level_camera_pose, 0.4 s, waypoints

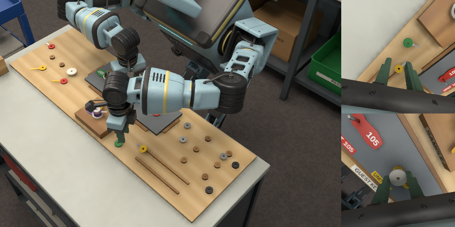R -145 1029 1004, 0 100 0, -92 0 -40, 34. L -149 996 761, 0 100 0, 24 0 97, 29. Base. Camera 1097, 0 76 65, 100 0 0
R464757501500600500408500460034 L463749440500600500524500597029 B500500500

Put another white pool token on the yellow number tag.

R464760501500600500408500460025
